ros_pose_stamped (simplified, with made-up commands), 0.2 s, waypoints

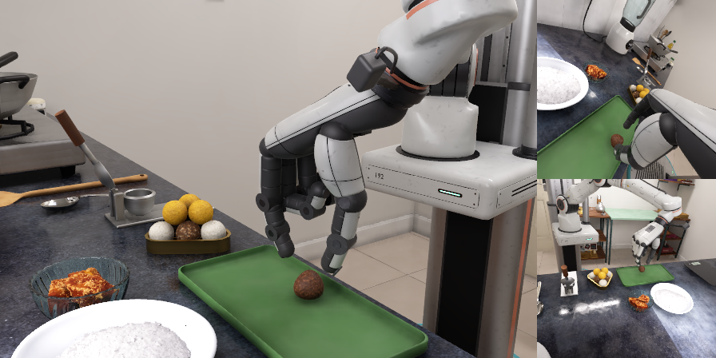R 704 227 64, 0 0 -100, 10 -100 0, 23, tips 21 35 177, 22 97 178, 9 62 106, -14 57 94, -30 55 84. Camera 1132 618 309, -66 -70 -28, -73 69 0
pose: {position: {x: 0.7045, y: 0.2266, z: 0.0639}, orientation: {x: -0.999, y: -0.049, z: -0.001, w: 0.001}}
gripper: {position: 0.0229}
thumb: {thumb_x: 0.0215, thumb_y: 0.0355, thumb_z: 0.1768}
index: {index_x: 0.0216, index_y: 0.0972, index_z: 0.1783}
middle: {middle_x: 0.0092, middle_y: 0.0622, middle_z: 0.1057}
ring: {ring_x: -0.0139, ring_y: 0.0570, ring_z: 0.0936}
little: {little_x: -0.0304, little_y: 0.0550, little_z: 0.0843}

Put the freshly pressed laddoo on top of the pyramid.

pose: {position: {x: 0.7041, y: 0.2275, z: 0.0448}, orientation: {x: -0.999, y: -0.049, z: -0.001, w: 0.001}}
gripper: {position: 0.0228}
thumb: {thumb_x: 0.0216, thumb_y: 0.0353, thumb_z: 0.1772}
index: {index_x: 0.0213, index_y: 0.0976, index_z: 0.1784}
middle: {middle_x: 0.0082, middle_y: 0.0622, middle_z: 0.1051}
ring: {ring_x: -0.0140, ring_y: 0.0572, ring_z: 0.0945}
little: {little_x: -0.0301, little_y: 0.0549, little_z: 0.0844}
